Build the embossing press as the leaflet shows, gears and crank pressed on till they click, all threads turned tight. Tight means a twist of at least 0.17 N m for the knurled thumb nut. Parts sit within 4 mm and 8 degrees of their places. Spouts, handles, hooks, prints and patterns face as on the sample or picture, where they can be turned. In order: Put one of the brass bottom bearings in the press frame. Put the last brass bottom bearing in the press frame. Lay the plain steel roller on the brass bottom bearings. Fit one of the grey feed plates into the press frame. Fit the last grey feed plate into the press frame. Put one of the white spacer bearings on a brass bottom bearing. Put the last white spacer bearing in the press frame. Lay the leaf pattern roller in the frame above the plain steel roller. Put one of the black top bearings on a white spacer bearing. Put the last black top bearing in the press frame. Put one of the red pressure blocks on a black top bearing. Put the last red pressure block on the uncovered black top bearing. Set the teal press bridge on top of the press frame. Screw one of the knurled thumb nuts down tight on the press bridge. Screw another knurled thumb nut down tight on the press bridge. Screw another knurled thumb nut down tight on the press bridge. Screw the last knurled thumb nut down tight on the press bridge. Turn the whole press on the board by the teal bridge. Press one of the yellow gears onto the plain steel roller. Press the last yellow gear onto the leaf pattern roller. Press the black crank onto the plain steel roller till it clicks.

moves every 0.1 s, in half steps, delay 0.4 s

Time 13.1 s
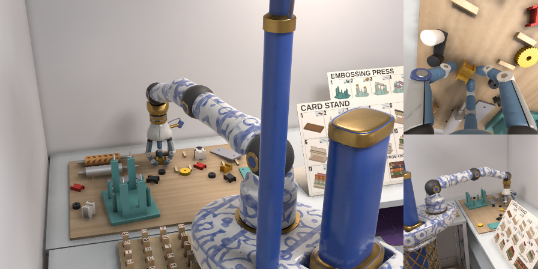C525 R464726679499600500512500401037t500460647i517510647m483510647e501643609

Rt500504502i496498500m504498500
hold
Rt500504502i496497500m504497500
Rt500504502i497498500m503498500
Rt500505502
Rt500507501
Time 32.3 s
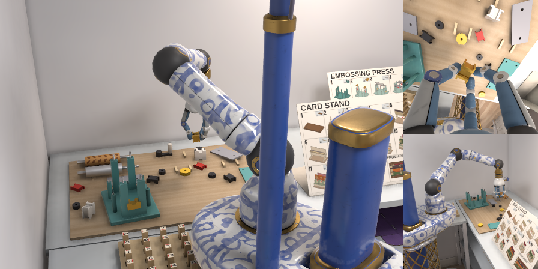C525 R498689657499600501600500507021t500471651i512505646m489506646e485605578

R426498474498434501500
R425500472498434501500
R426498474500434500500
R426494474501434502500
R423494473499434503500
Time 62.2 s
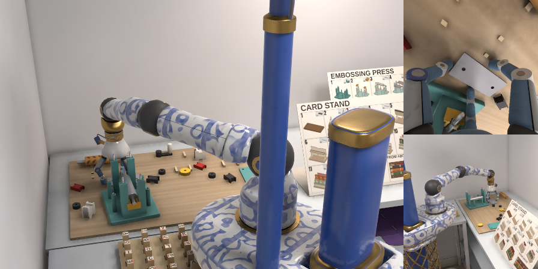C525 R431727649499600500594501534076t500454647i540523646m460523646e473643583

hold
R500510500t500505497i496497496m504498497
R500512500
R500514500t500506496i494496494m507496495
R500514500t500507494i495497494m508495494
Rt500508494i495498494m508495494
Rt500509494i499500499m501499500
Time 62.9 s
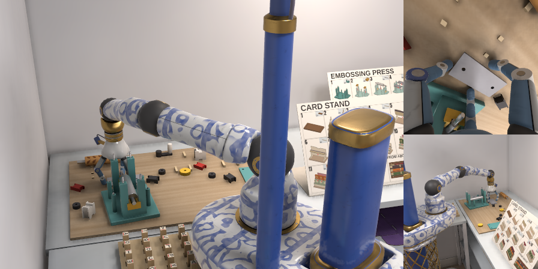C525 R431727649499600501594500534076t500454646i539523646m460523646e473644583

Rt500507498i498500500m503499500
Rt500504502i494497499m507497499
Rt500503503i491495498m509496498
hold
R503504501t500504500
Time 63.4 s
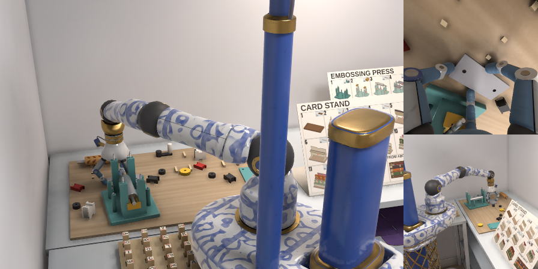C525 R430729649498600500594502534063t500460639i533519638m465520639e473644583

R501502502m508498499
R501498502
R503492501
R503486501i493498498m508499498
R501480502t500504500i492498498m508499498
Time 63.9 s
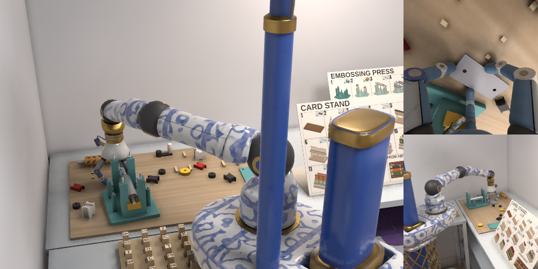C525 R430729649498600500594502534060t500461641i532518638m467518639e473644583

R500472500t500502500i493498498m507497498
R500462500e496486491
R500442500
R500426500t500501499i494498497m507498497
R502412499t500502498i497499498
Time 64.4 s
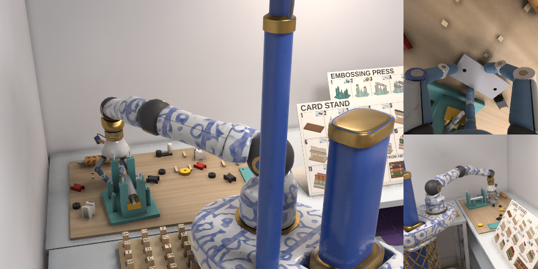C525 R431726649499600500594501534056t500465640i532516639m467518640e473642583

R501402497499498498500t500497498i503502498m496502498
R504398492499492498500t500501494i501501497m498501496
R513404486500482500500t500502494m499500496
R523426470500464500500t500505495i498499498m502499497
R523460470499464498500t500504498i496498499m503498499
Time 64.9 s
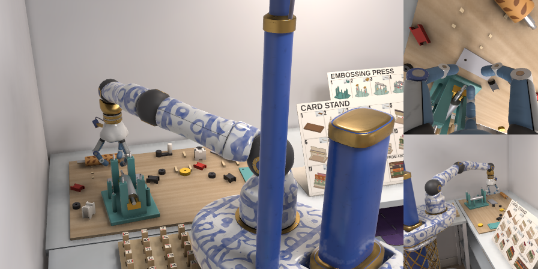C525 R430709649499600500594501534045t500467639i525514636m475515637e473633580

R511486485499482498500i495497500m504497500
R502500499m504498500
Rt500501500i496498500m504498500
Rt500506500i495497500m504498500
Rm504498500
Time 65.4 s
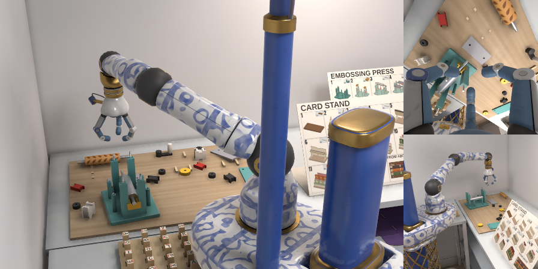C525 R434687644499600500585501553043t500470632i525514633m474515632e474617573

Ri495497500m504497500
Rt500503500i495497500m504497500
Rt500503500i495497500m504497500
Rt500504500i495497500m504498500
Rt500504500i495497500m504498500
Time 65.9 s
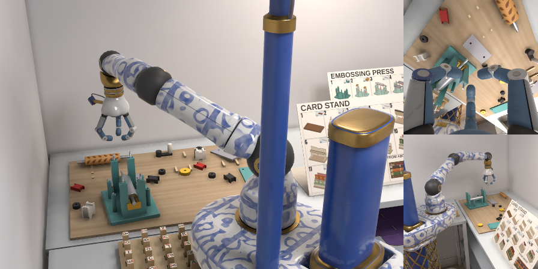C525 R434687644499600500584501555030t500476632i518511633m480512633e474617573

Rt500504500i495497500m504498500
Rt500504500i495497500m504498500
Rt500505500i495497500m504498500
Rt500505500i495497500m504498500
Rt500505500m504497500
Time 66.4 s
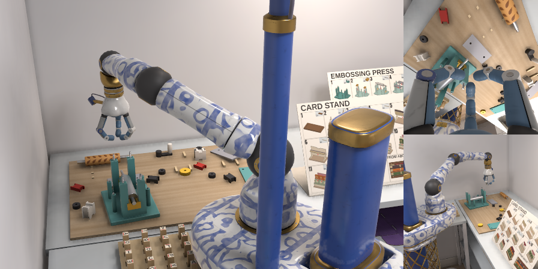C525 R434687644499600500584501555017t500481633i511507633m486508633e474617573

Rt500505500i498499499m505497500
R500500500t500497500i508505499m496503500
R498504504500502500500t500490500i513508499m490506499
R494516509500504500500t500484501i517510499m485509499
R490538514500510500500t500483501i517510500m484509500
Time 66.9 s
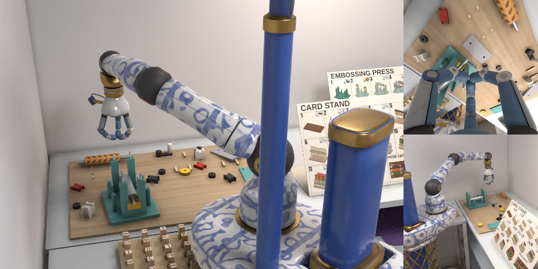C525 R434687644499600500584501555003t500488633i505503633m491505633e474617573

R487556516500518500500t500484505i517510507m484510507
R488562518500528500500t500484511i517510513m483510513
R491556516501528502500t500488512i512507513m488507513
R496542508501516502500t500493507m493504507
R498526501501506502500
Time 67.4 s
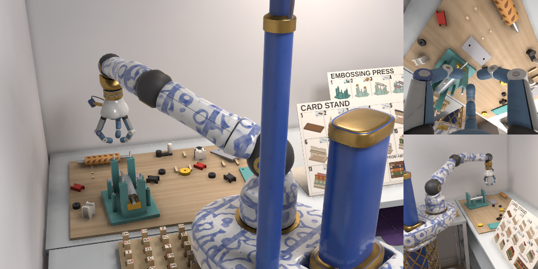C525 R433692646499600500586501551033t500474634i521512632m479512632e474621576

R498514501
R498504501500500500500
R500500500t500498501
Rt500499501
hold
